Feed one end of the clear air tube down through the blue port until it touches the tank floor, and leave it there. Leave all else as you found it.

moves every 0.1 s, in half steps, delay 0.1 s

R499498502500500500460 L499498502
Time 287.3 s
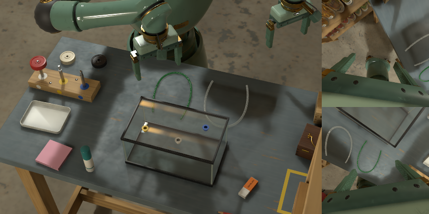C551 R484774503500600499410500457110e416735520 L577785539499600500409500458110e616744599

R504500499500502500460
R514502494500504500460
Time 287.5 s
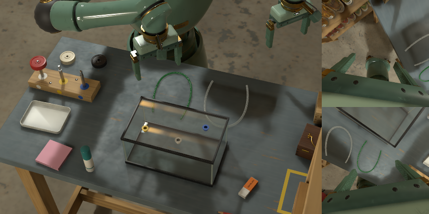C551 R484773503500600500410500457096e416735520 L577785539499600500409500458110e616744599

R534506485500510500460 L500500500
R555510476500516500462
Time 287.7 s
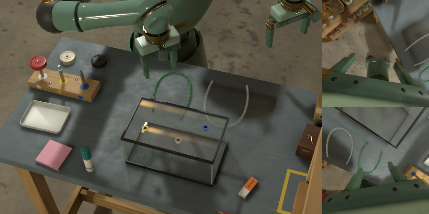C551 R487774502500600500409500459056e417735520 L577785539499600500409500458110e616744599

R574514467500520500500
R590518462500524500500
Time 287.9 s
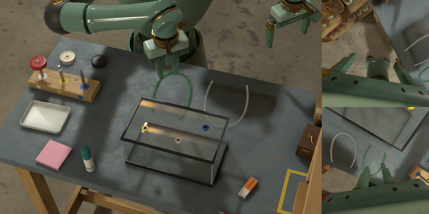C551 R493775499500600500406500465032e423735518 L577785539499600500409500458110e616744599

R588526461498524499500
R579536465498522499500
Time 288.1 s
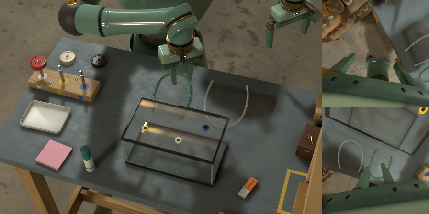C551 R503777495499600501404499473032e432734516 L577785539499600500409500458110e616744599

R560546472499516498500
R545556480499512498500
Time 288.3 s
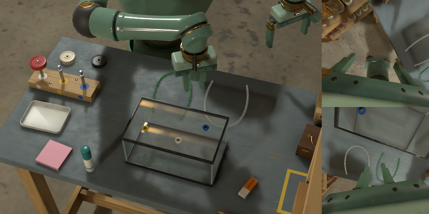C551 R510781491499600501402499480032e441736515 L577785539499600500409500458110e616744599

R531560486499508498500
R521554492498506499500
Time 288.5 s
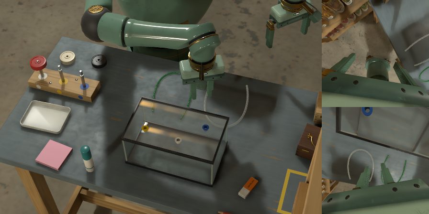C551 R515788489499600501401500484032e446739514 L577785539499600500409500458110e616744599

R514540496
R509526498498502499500
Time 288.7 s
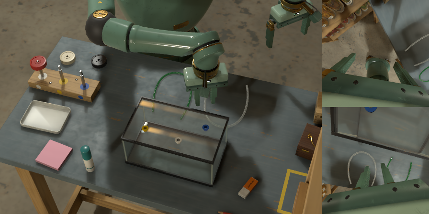C551 R517793488499600501401499486032e449743514 L577785539499600500409500458110e616744599

R504512499
hold
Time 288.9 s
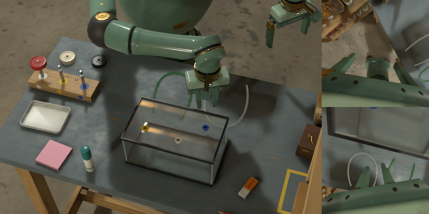C551 R517796488500600500401500486032e450744514 L577785539499600500409500458110e616744599

R500500500
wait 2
R499502502
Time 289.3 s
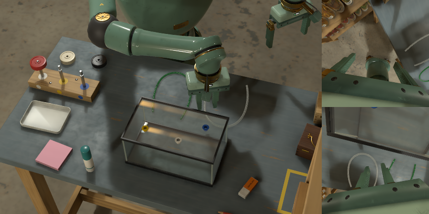C551 R518796488500600500401500486032e450745514 L577785539499600500409500458110e616744599

R499508502
R499520502
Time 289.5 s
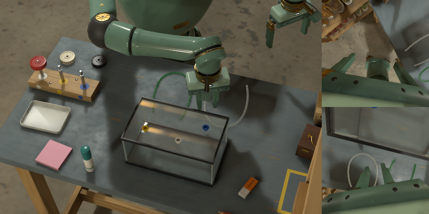C551 R518796488500600500401500486032e450745514 L577785539499600500409500458110e616744599

R501532502
R501542502
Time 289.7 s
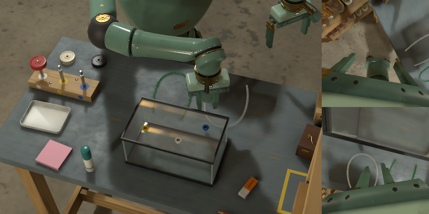C551 R518798488500600500401500486032e450746513 L577785539499600500409500458110e616744599

R499546502500498500500
R499542502
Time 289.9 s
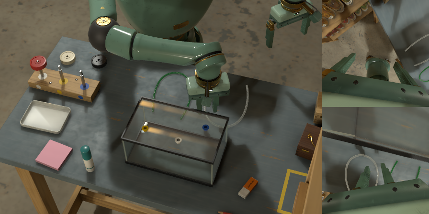C551 R518803488500600500401500486032e450749513 L577785539499600500409500458110e616744599

R499536502
R499526502
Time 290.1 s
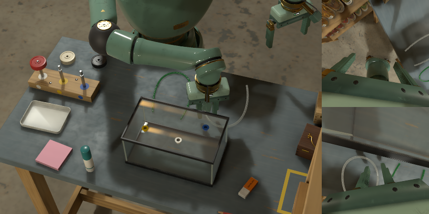C551 R518807488500600500401500486032e450752513 L577785539499600500409500458110e616744599

R500516500
R500510500
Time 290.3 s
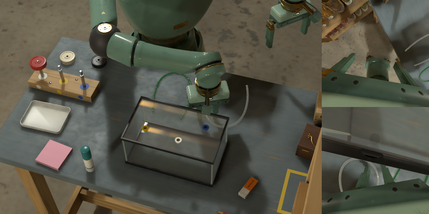C551 R518811488500600500401500486032e450753513 L577785539499600500409500458110e616744599

R499506502
hold
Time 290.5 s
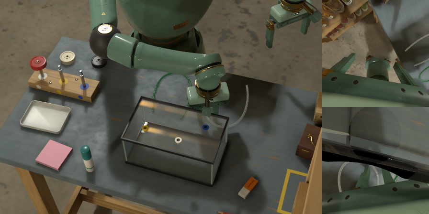C551 R518812488500600500401500486032e450754513 L577785539499600500409500458110e616744599

hold
R499500502
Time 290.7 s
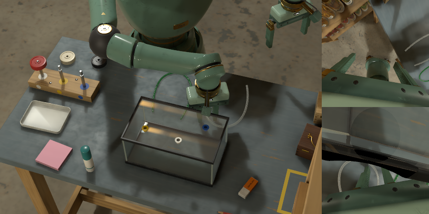C551 R518812488500600500401500486032e450754513 L577785539499600500409500458110e616744599

R499498502
R499496502
hold
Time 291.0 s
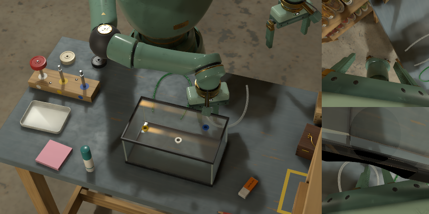C551 R518812488500600500401500486032e450754513 L577785539499600500409500458110e616744599

hold
hold
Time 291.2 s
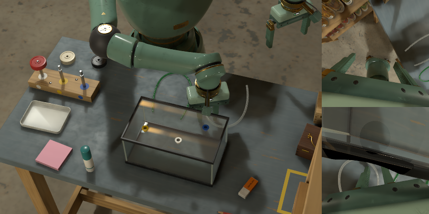C551 R518811488500600500401500486032e450754513 L577785539499600500409500458110e616744599

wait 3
R498498501
hold
hold
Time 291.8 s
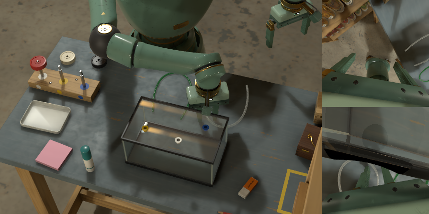C551 R518811488500600500401500486032e450754513 L577785539499600500409500458110e616744599

hold
R499498502500500500468
hold
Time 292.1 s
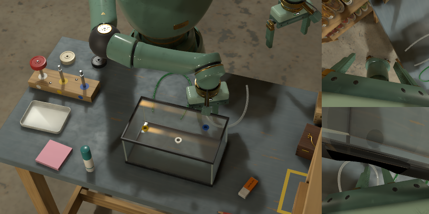C551 R518811488500600500401500486032e450754513 L577785539499600500409500458110e616744599

hold
hold
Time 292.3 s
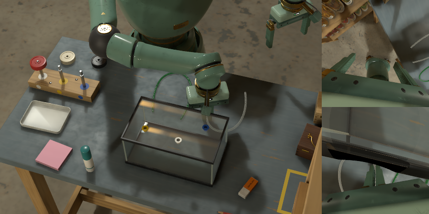C551 R518811488500600500401500486005e450754513 L577785539499600500409500458110e616744599

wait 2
R500496500
R500494500
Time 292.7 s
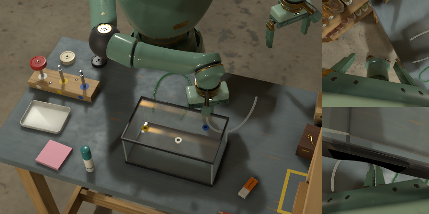C551 R518811488500600500401500486005e450754513 L577785539499600500409500458110e616744599

R501486502
R501478502498498499500
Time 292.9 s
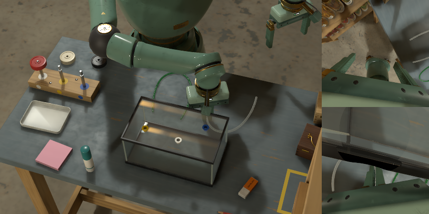C551 R518811488500600500401500486005e450753513 L577785539499600500409500458110e616744599

R501466502497496497500
R503456503495494496500
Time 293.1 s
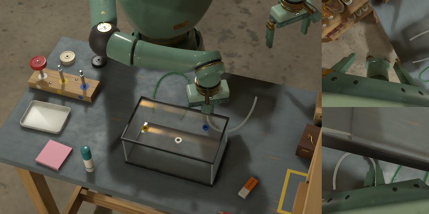C551 R518809488500600500401500485005e450752513 L577785539499600500409500458110e616744599

R505444506493492494500
R507432506492488493500
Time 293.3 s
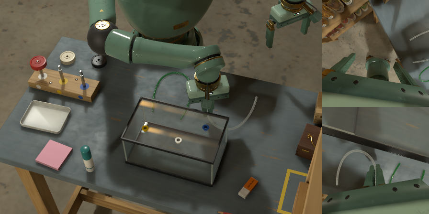C551 R518804488501600498401501483005e449750513 L577785539499600500409500458110e616744599

R508424507488484490500
R512416508486482490500
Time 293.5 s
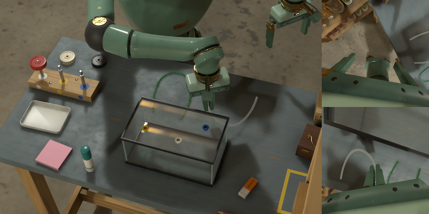C551 R519798489504600495402503479005e447747513 L577785539499600500409500458110e616744599

R512412508483478487500
R511410505481476486500e480476505
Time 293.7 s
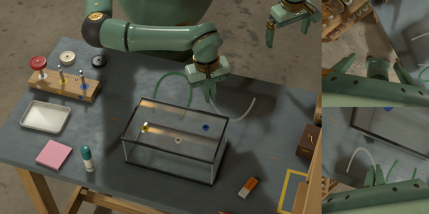C551 R520789490509599490404505472005e446743514 L577785539499600500409500458110e616744599

R508410502479476486500
R504410499481474486500
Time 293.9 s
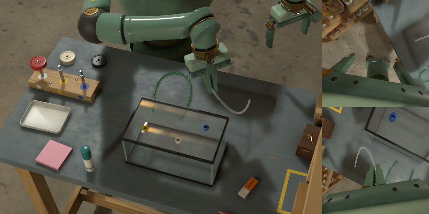C551 R521780490515598484407508463005e444740514 L577785539499600500409499458110e616744599

R501412496481474486500
R496416491480474484500
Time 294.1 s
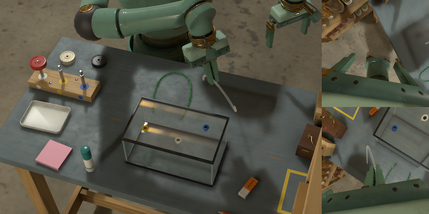C551 R522770490521595479412510454005e442738515 L577785539499600500409499458110e616744599

R492422485480474484500
R483428479480476484500
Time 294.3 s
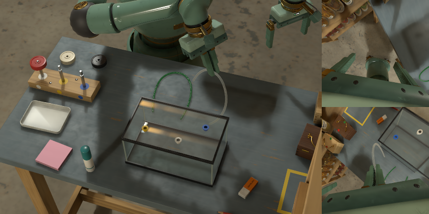C551 R522762489529592475417511445005e439736515 L577785539499600500409499458110e616744599

R475438470479476486500
R469448464479474486500
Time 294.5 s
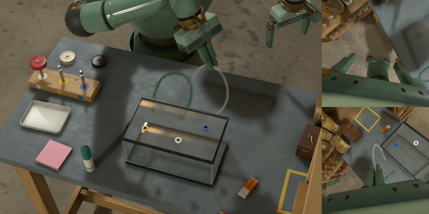C551 R520754487536589471423511437005e435736516 L577785539499600500409499458110e616744599

R462458458479474486500
R457466454480476484500
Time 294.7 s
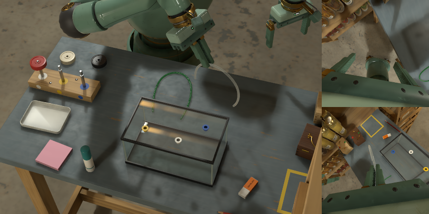C551 R517748483544584468430510429005e431737516 L577785539499600500409499458110e616744599

R452472451482476484500
R449478448481476486500
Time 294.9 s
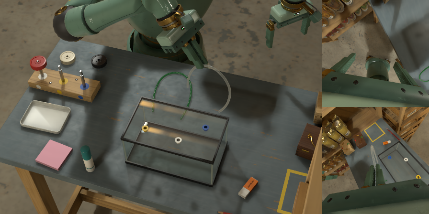C551 R513745478551579467437508423005e427740516 L577785539499600500409499458110e616744599

R452482451481478486500
R458486457484482489500
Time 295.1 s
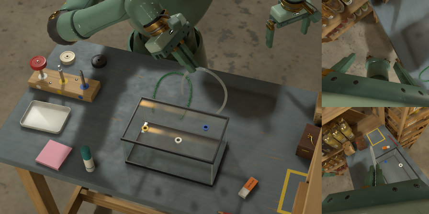C551 R508742473558574467445506417005e422744516 L577785539499600500409499458110e616744599

R466488465488484490500
R472490473490488493500
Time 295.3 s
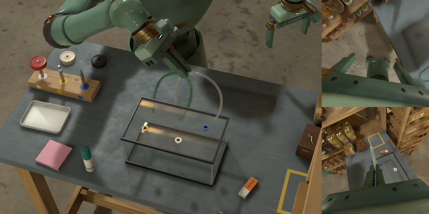C551 R503741468564569467451503413005e419747517 L577785539499600500409500458110e616744599

R478492481491492495500
R487494488495494496500
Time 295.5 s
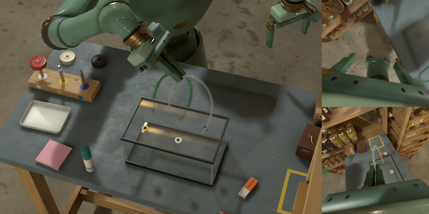C551 R500740465568566468456502410005e418748517 L577785539499600500409500458110e616744599

R493496494
R498498499
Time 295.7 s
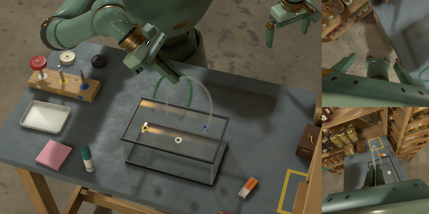C551 R499739463569565468458500409005e417749517 L577785539499600500409500458110e616744599

hold
R499498502498500499500
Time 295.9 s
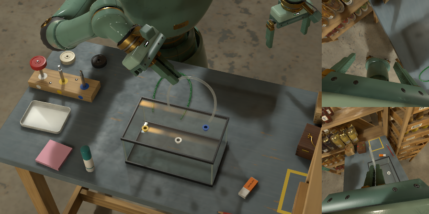C551 R498739463570564468458500409005e417749517 L577785539499600500409500458110e616744599

hold
hold
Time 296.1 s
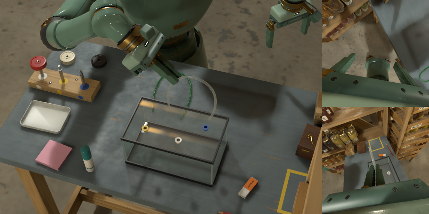C551 R498739463570564468458500409005e417749517 L577785539499600500409500458110e616744599

hold
hold
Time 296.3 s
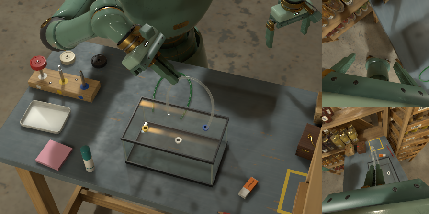C551 R498739463570564468458500409005e417749517 L577785539499600500409500458110e616744599

hold
hold
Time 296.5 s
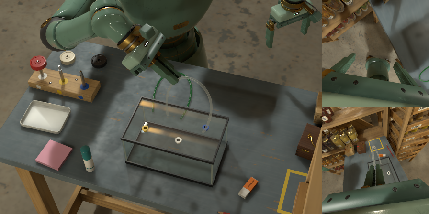C551 R498739463570564468458500409005e417749517 L577785539499600500409500458110e616744599

hold
hold
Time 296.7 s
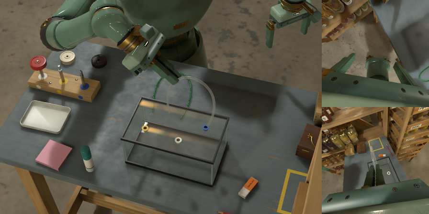C551 R498739463570564468458500409005e417749517 L577785539499600500409500458110e616744599

hold
hold
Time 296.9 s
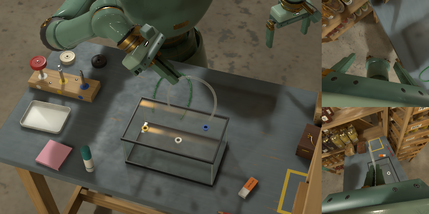C551 R498739463570564468458500409005e417749517 L577785539499600500409500458110e616744599

hold
hold
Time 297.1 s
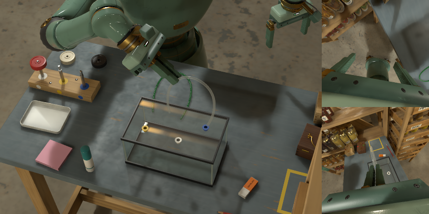C551 R498739463570564468458500409005e417749517 L577785539499600500409500458110e616744599

hold
hold
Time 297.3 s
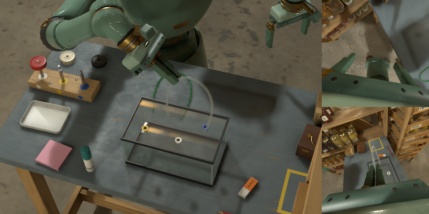C551 R498739463570564468458500409005e417749517 L577785539499600500409500458110e616744599

hold
hold
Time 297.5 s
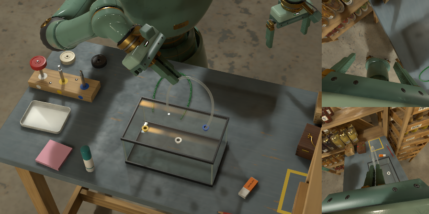C551 R498739463570564468458500409005e417749517 L577785539499600500409500458110e616744599

hold
hold
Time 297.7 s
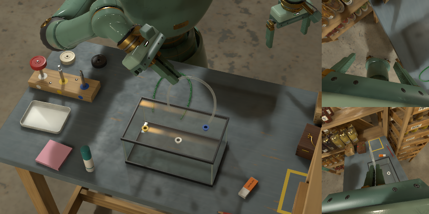C551 R498739463570564468458500409005e417749517 L577785539499600500409500458110e616744599

hold
hold
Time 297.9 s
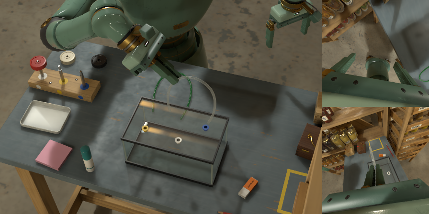C551 R498739463570564468458500409005e417749517 L577785539499600500409500458110e616744599

hold
hold
